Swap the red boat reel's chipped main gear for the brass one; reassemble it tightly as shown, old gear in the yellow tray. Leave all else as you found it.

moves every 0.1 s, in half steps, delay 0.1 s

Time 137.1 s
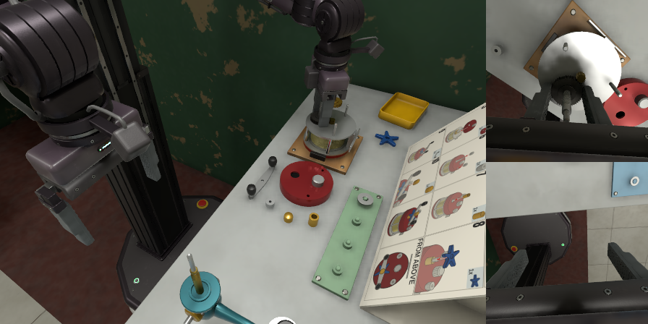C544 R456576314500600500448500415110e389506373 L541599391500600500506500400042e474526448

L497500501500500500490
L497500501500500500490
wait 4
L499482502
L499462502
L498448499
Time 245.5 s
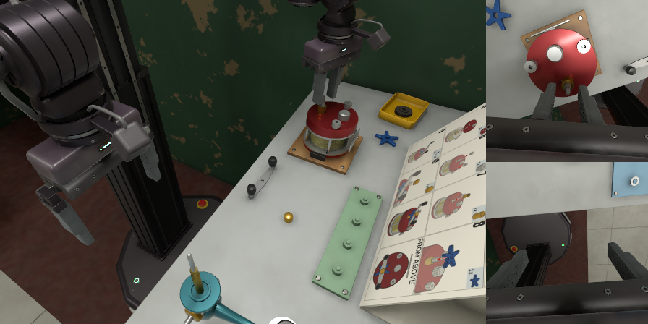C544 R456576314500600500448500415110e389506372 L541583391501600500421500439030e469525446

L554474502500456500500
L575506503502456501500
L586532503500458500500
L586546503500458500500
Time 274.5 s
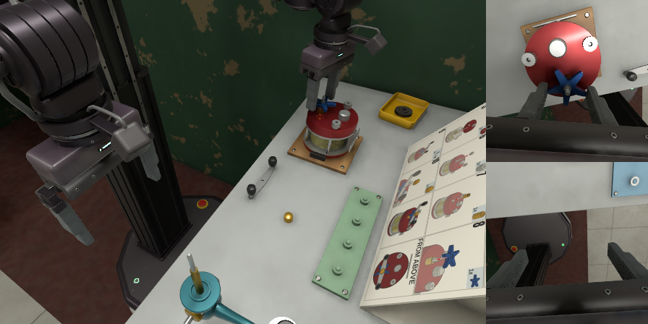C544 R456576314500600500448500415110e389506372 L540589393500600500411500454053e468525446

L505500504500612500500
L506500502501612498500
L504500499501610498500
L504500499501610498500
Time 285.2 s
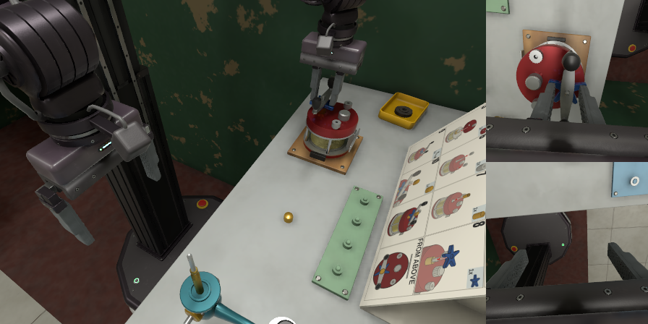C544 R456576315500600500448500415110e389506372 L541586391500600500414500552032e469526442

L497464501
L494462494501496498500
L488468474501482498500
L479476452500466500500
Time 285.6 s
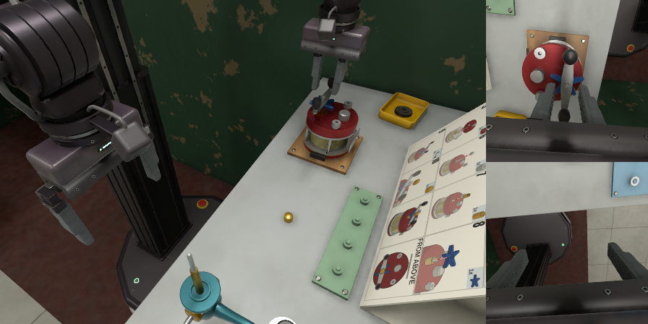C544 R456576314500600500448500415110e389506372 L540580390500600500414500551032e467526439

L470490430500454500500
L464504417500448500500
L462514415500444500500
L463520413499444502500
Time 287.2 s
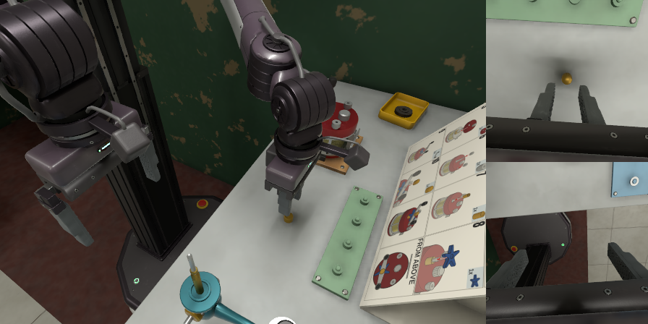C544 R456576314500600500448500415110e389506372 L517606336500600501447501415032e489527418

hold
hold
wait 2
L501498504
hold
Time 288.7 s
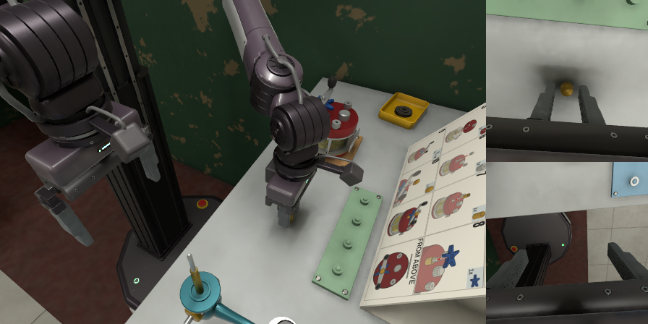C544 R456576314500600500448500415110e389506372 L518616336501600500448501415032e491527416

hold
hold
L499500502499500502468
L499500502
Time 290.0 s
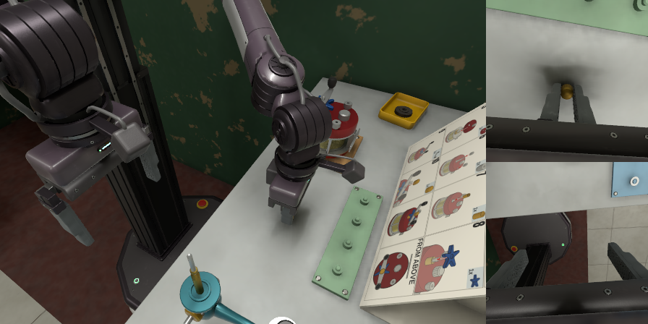C544 R456576314500600500448500415110e389506373 L518614336500600500459500409016e490527415

L504432514500422500500
L511422529500418500500
L516414544500416500500
L524418559500416500500
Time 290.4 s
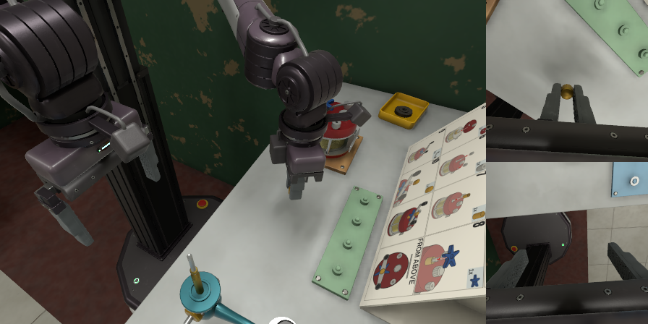C544 R456576314500600500448500415110e389506373 L520598340500600499517499401016e487528421

L528428571502416501500
L531440579502416501500
L533448586502416501500
L536456589502418501500
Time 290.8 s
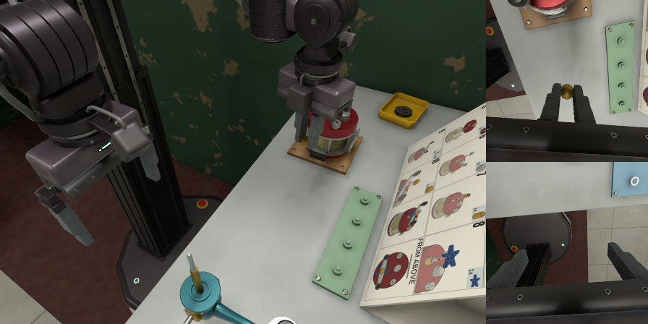C544 R456576314500600500448500415110e389506373 L526583356500600499573499432016e490529434

L538464592502416501500
L539474594502416501500
L538484596503416499500
L538500592503416499500
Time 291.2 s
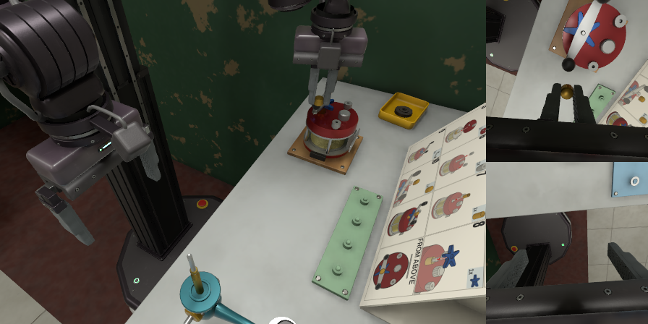C544 R456576314500600500448500415110e389506373 L534576376500600499599500490016e494527447

L533514580500420500500
L522524552500430500500e461502501
L510526527503446499500e466504488
L502518511503470499500
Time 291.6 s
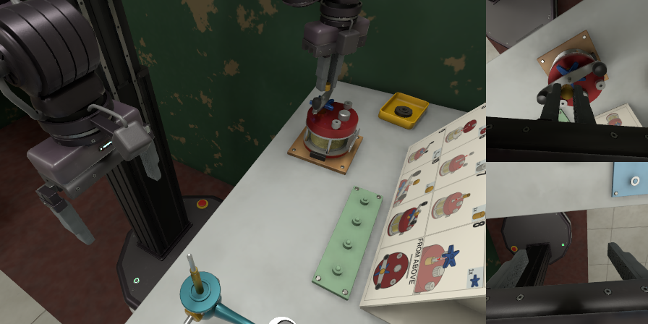C544 R456576315500600500448500415110e389506373 L540579391499600499589501546016e489526453

hold
hold
hold
L499506502
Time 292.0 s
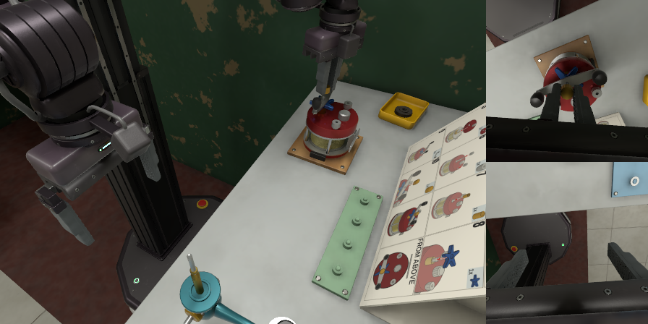C544 R456576314500600500448500415110e389506372 L541581391500600500585500553016e487526451

L499514502500496500500
L497514501500472500500e484504486
L498508499500446500500e488502492
L497504501500434500500e493500495
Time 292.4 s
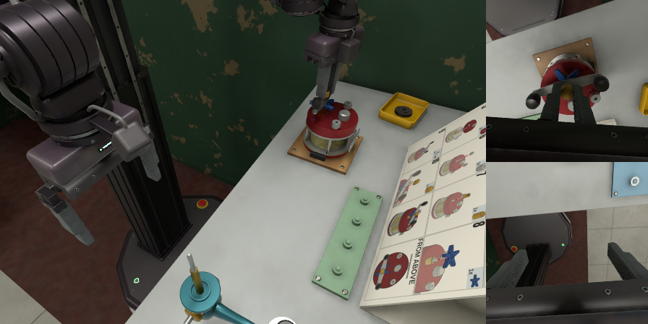C544 R456576314500600500448500415110e389506372 L541583391500600500572500570016e484527449

L497504501500432500500e494500494
L497506501500434500500
L497506501500438500500
L500502500501462498500e503500499
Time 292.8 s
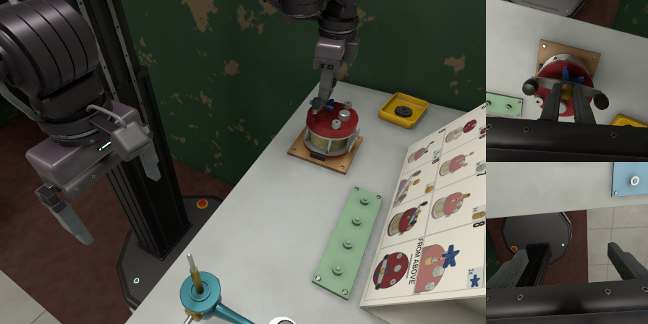C544 R456576315500600500448500415110e389506372 L541584391500600500534500594016e484527448

hold
L499498502500498500500
hold
hold
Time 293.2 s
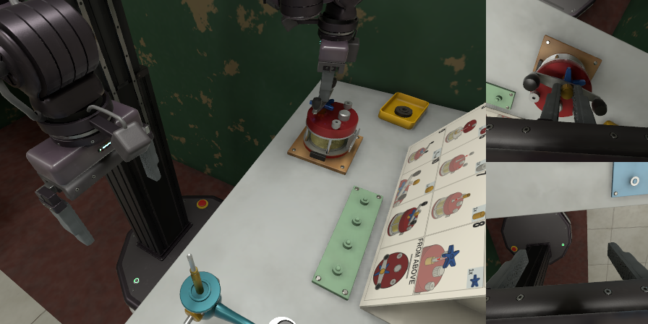C544 R456576314500600500448500415110e389506372 L540585391500600500523500597016e484527447

L499498502
L499502502500510500500
L499504502500550500500
L499502502500592500500
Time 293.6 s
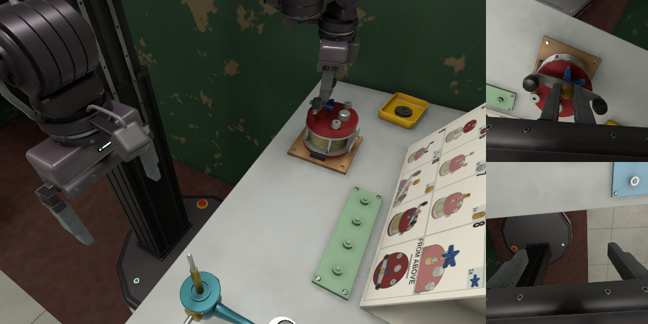C544 R456576314500600500448500415110e389506372 L541585391500600500531500595016e484527447

L499502502500610500500
L499502502500614500500
L499502502500614500500
L499502502500614500500
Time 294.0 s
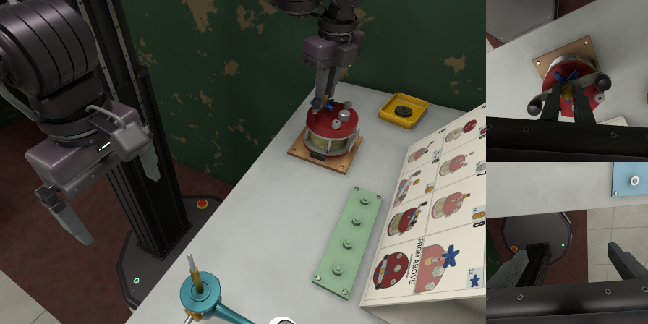C544 R456576314500600500448500415110e389506372 L540585391500600500591500541016e478527448

L499502502500614500500
L499502502500616500500
L499502502500616500500
L499502502500614500500
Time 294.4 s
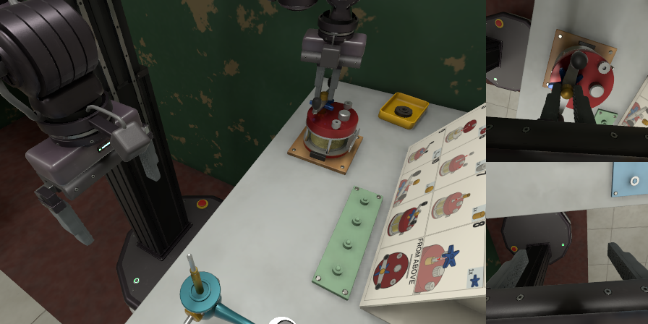C544 R456576314500600500448500415110e389506372 L541585391500600500590500456016e474526448

L499502502500614500500
L499502502500616500500
L499502502500614500500
L499502502500614500500
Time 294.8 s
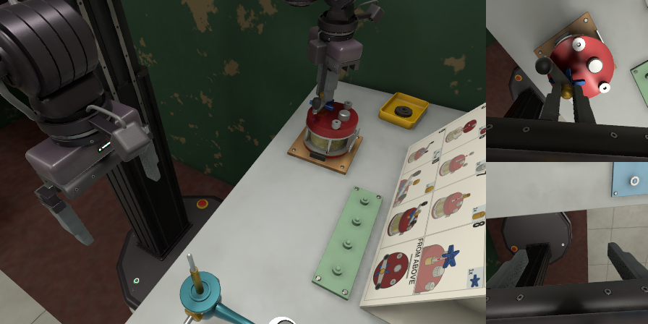C544 R456576314500600500448500415110e389506372 L541585391500600500513500401016e470525447

L499502502500616500500
L499502502500616500500
L499500502500614500500
L499500502500614500500
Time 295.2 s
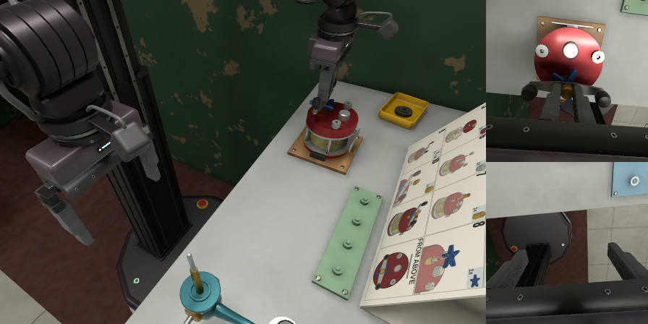C544 R456576314500600500448500415110e389506372 L541585391500600500432500426016e468525444

L499500502500614500500
L499500502501614498500
L499500502501614498500e512506477
L499500502500614500500
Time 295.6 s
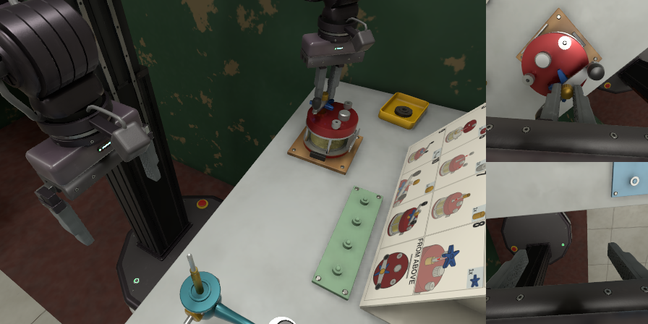C544 R456576314500600500448500415110e389506372 L541585391500600500400500494016e469526442

L499500502502616501500
L499500502501616498500
L499500502501614498500e512502485
L499500502500614500500e505502491
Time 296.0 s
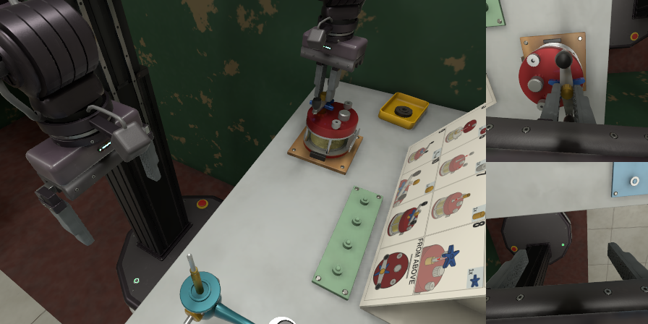C544 R456576314500600500448500415110e389506372 L540585391500600500432500573016e472527435

L499500502500614500500e503500499
L499500502500614500500e504500501
L499498502500612500500e499500502
L499498502500612500500e499500504
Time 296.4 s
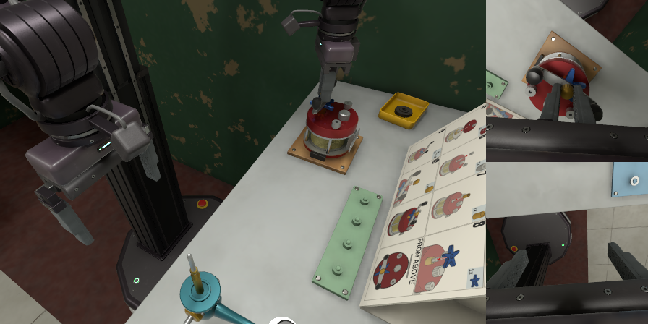C544 R456576314500600500448500415110e389506372 L540585391500600500513500599016e472527434

L499498502500614500500e500500500
L499498502500606500512
L499498502500564500500
L499498502500522500500e499502504
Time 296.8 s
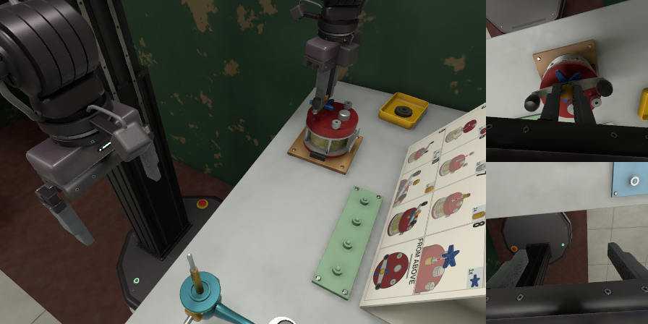C544 R456576314500600500448500415110e389506372 L540585391500600500581500558016e473527433

hold
hold
hold
hold
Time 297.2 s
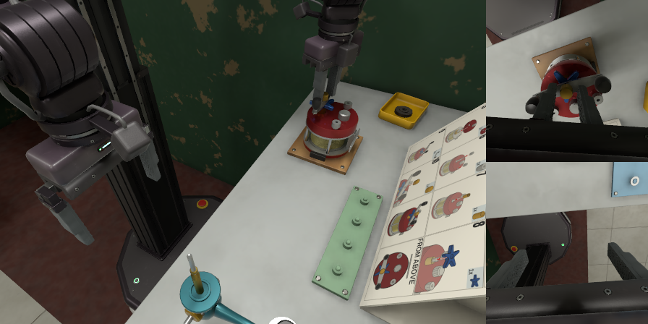C544 R456576315500600500448500415110e389506372 L541585391500600500582500557028e472527434

hold
L500500500500450500500
L500500500498402499500
L497498501499388497500
L497498501501388498500
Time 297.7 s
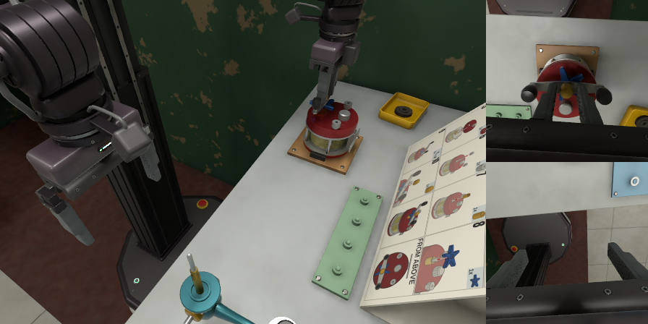C544 R456576314500600500448500415110e389506372 L541585391500600500547500588028e472527436

L497498501500388500500
L497498501500388500500
L500500500500386500500
L499500502500388500500
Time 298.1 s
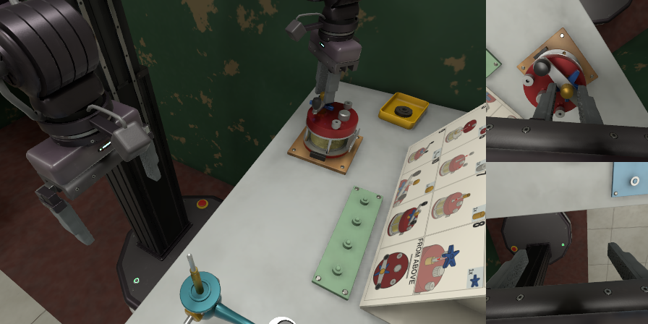C544 R456576314500600500448500415110e389506372 L541585391500600500462500592028e469526441

L497498501500388500500
L498498499501388498500
L499500502501388498500
L499500502500388500500
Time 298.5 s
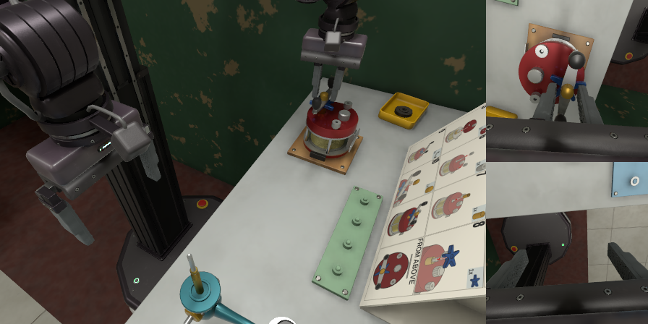C544 R456576314500600500448500415110e389506372 L541585391500600500405500530028e469525445

L499498502500388500500
L498498499500388500500
L498500499500388500500
L499500502500386500500
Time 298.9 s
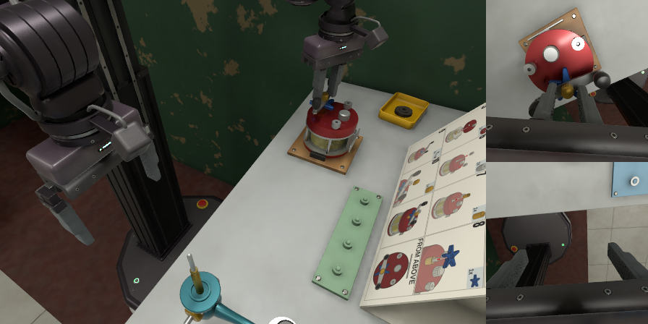C544 R456576314500600500448500415110e389506372 L541585391500600500416500446028e470525447

L499498502501388498500
L498498499500388500500
L498500499500388500500
L498500499500388500500
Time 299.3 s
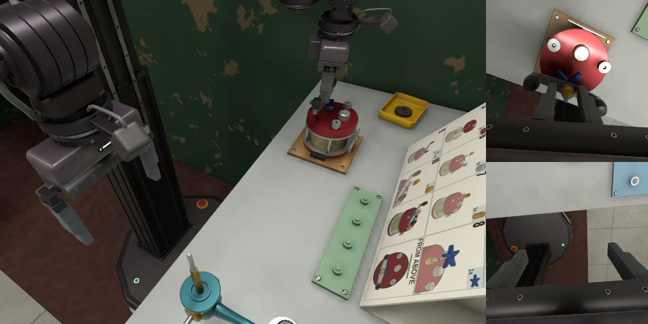C544 R456576315500600500448500415110e389506372 L541585391500600500488500401028e473526448

L499498502500388500500
L499498502500386500500
L497500501500388500500
L497500501500388500500e532506494
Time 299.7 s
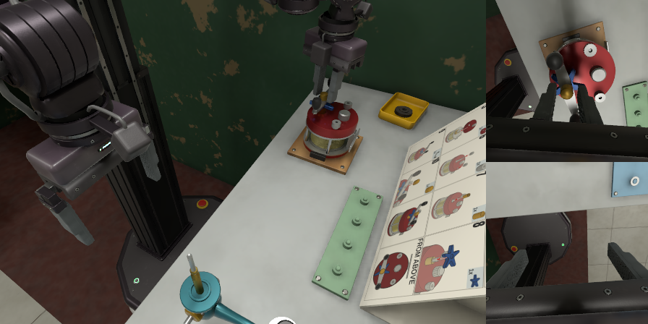C544 R456576314500600500448500415110e389506372 L541585391500600500569500428028e477526448

L499498502500388500500
L500498500500388500500e518502498
L500500500500388500500e502500501
L497500501500388500500e497500501
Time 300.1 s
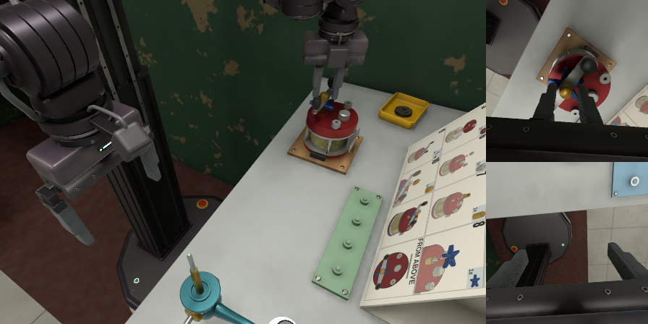C544 R456576314500600500448500415110e389506372 L541585391500600500599500517028e482527447

L497498501500386500500e499500502
L497498501500386500500e502500501
L497498501500386500500e503500499
L500500500500394500472e504500499
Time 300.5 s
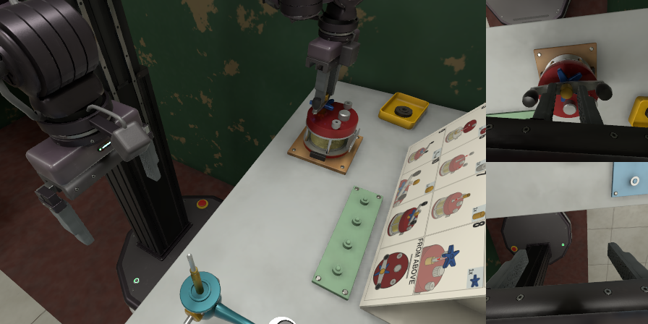C544 R456576315500600500448500415110e389506372 L541585391500600500559500581028e482527447

L500500500500436500500
L497498501500478500500
hold
hold
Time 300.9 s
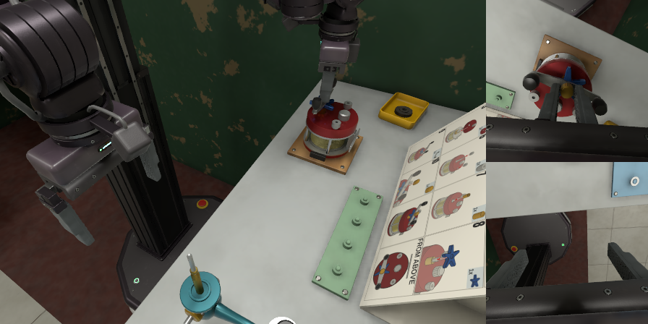C544 R456576314500600500448500415110e389506372 L541585391500600500523500597017e483528447

hold
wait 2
L499500502500550500500
L499500502500598500500
L499500502501612498500
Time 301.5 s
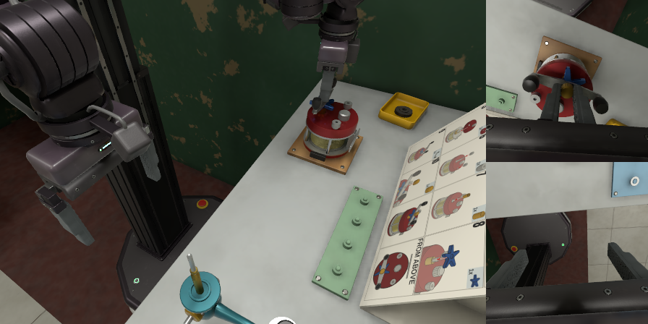C544 R456576314500600500448500415110e389506372 L541585391500600500538500593016e482527447

L499500502501614498500
L499500502500614500500
L499500502500614500500
L499500502500614500500
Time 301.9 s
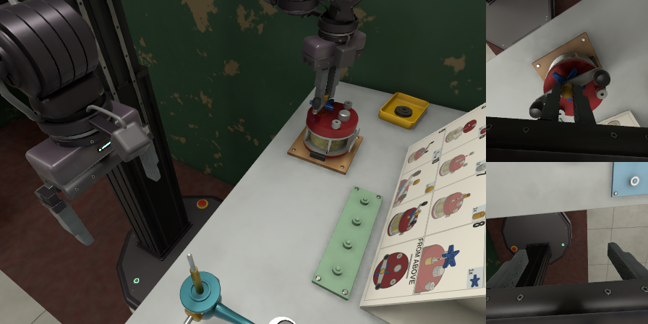C544 R456576314500600500448500415110e389506372 L541585391500600500595500531016e477527448

L499500502500616500500
L501500503500616500500
L501500503500614500500
L501500503500612500500
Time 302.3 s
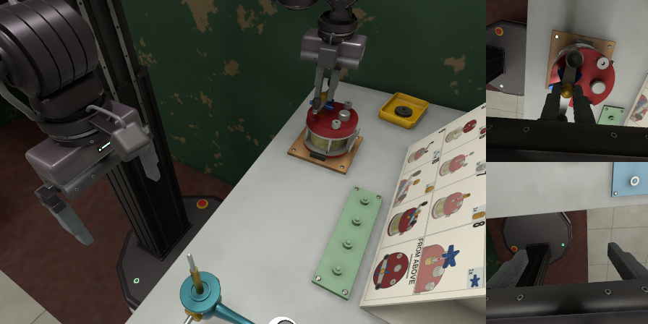C544 R456576314500600500448500415110e389506372 L540585391500600500584500446016e472526448

L501500503500614500500
L501500503500614500500
L501500503500614500500
L502500501501614498500
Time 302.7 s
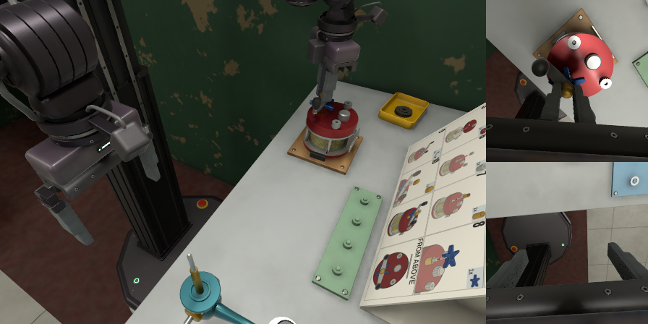C544 R456576314500600500448500415110e389506372 L540585391500600500513500401016e469525447

L502500501501614498500
L502500501500614500500
L502500501500614500500
L502500501500614500500
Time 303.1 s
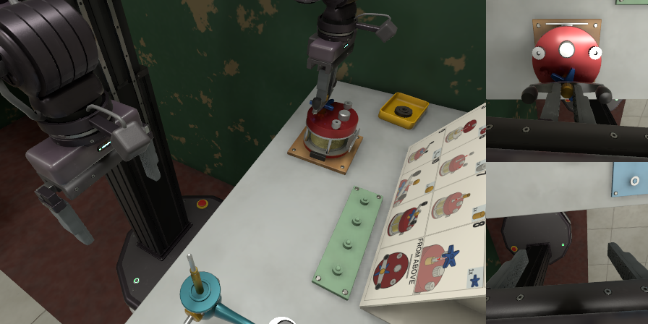C544 R456576315500600500448500415110e389506372 L540585391500600500425500434016e469526443

L500500500500614500500
L500500500500614500500
L500500500500614500500e513504475
L500500500500614500500
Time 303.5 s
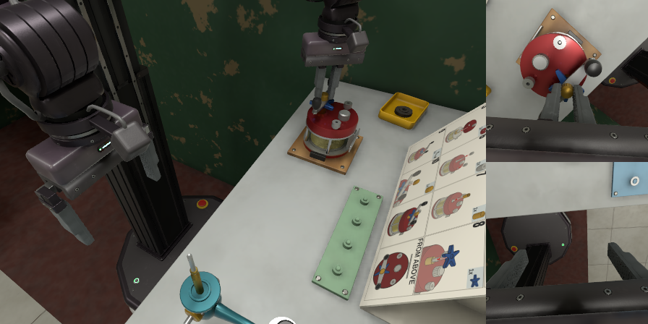C544 R456576315500600500448500415110e389506372 L541585391500600500400500505016e469526441

L500500500500614500500
L500500500500614500500
L500500500500614500500e509504486
L500500500500614500500e503502499
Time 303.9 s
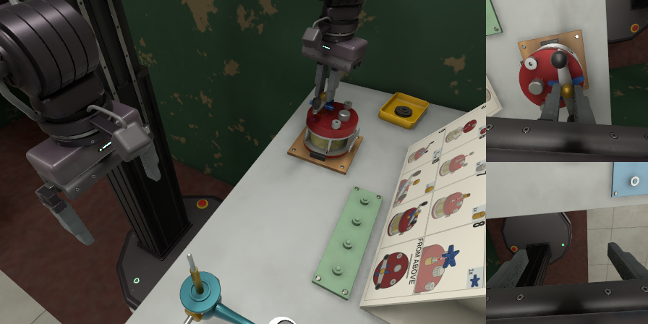C544 R456576314500600500448500415110e389506372 L541585391500600500450500586016e473527434

L497500501500612500500e501500503
L497500501500612500500e501500503
L497500501500614500500e502500501
L499500502500614500500e503502499
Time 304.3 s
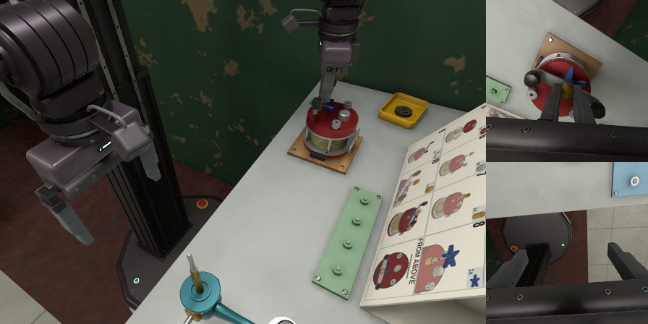C544 R456576314500600500448500415110e389506372 L541585391500600500534500594016e473527434

L499500502500604500512e502502501
L499500502500564500500
L499500502500522500500
hold
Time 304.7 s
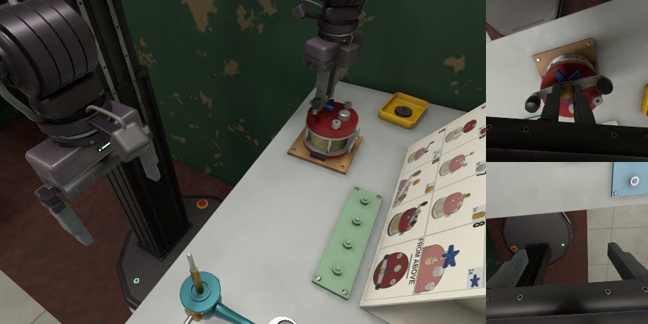C544 R456576314500600500448500415110e389506372 L541585391500600500581500558016e473527434

hold
hold
hold
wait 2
L497500501500452500500
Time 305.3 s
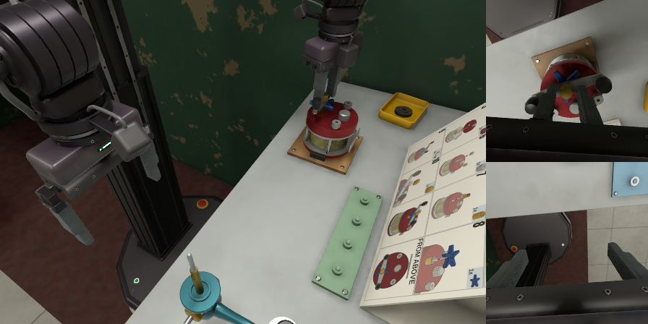C544 R456576314500600500448500415110e389506372 L541585391500600500582500557028e473527434

L497500501500402500500
L497498501498388499500
L499498502499388497500
L499500502500388500500
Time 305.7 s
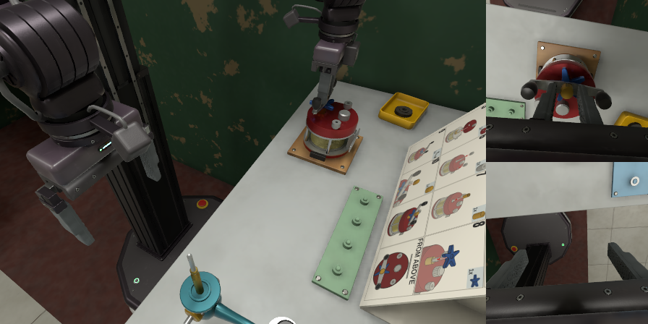C544 R456576314500600500448500415110e389506372 L541585391500600500536500593028e471527437

L497498501500388500500
L498498499500388500500
L499500502500388500500
L497498501500388500500
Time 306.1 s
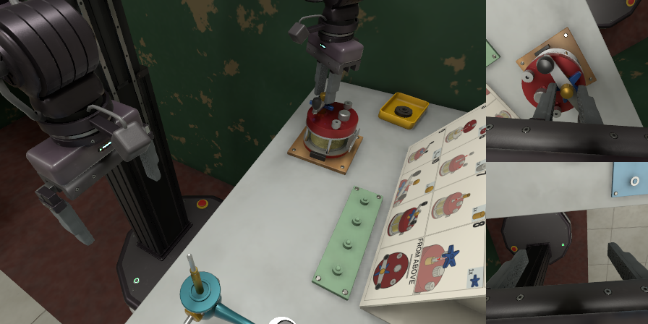C544 R456576314500600500448500415110e389506372 L541585391500600500442500582028e469526443

L498498499501388498500
L499500502501388498500
L499500502500388500500
L499498502500388500500
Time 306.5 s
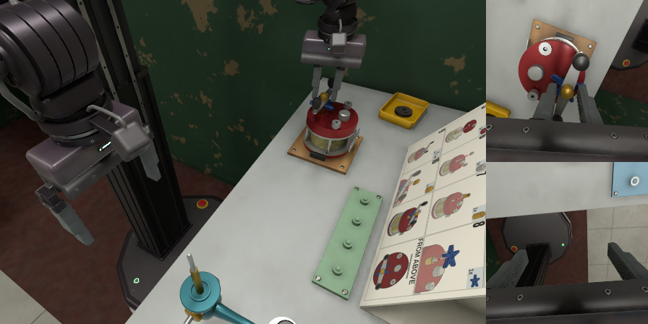C544 R456576314500600500448500415110e389506372 L541585391500600500400500508028e469525446

L498498499500386500500
L498500499500386500500
L500500500500388500500
L499498502500388500500
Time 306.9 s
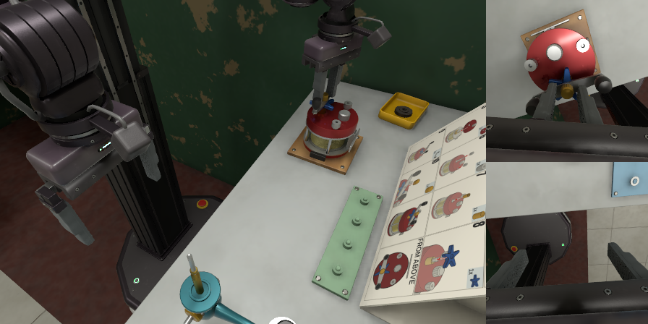C544 R456576314500600500448500415110e389506372 L541585391500600500423500436028e470525447

L497498501500388500500
L497500501500388500500
L499500502500388500500e526506499
L500498500500388500500
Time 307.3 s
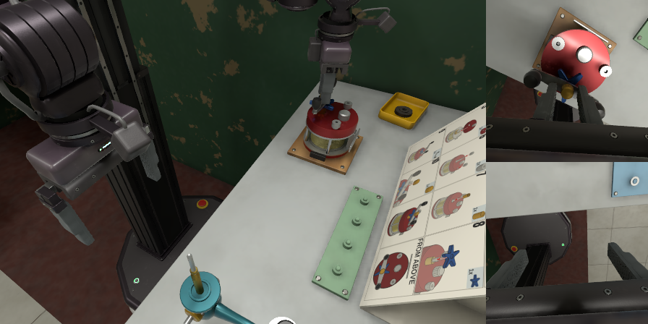C544 R456576314500600500448500415110e389506372 L541585391500600500499500400028e473526448

L498498499500388500500
L497500501500388500500
L499500502500388500500
L499500502500388500500e521502495
